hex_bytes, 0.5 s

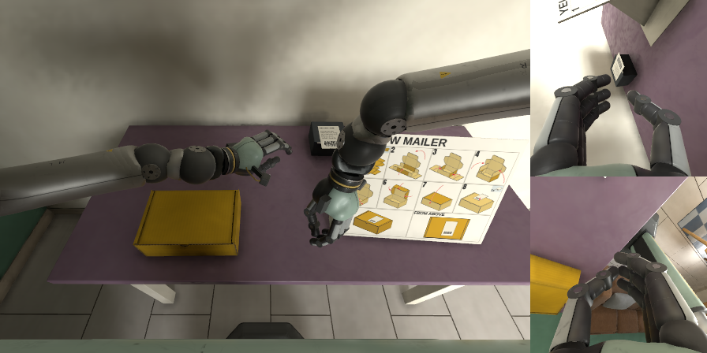R 122 504 228, -17 95 -27, 67 -9 -74, 0, tips 0 -8 145, 23 3 146, 0 6 147, -23 3 146. L 34 460 434, 74 42 53, -34 91 -24, 24, tips 0 22 145, 23 -20 147, 0 -20 146, -23 -19 147. Base. Head 0 52. Camera 657, 0 79 61, 100 0 0

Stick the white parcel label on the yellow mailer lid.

800800800800800800FF08008008008008008008008008008008008007E5879B128BC80D7F2CFD800800800800800800800800800800800800800800800800800
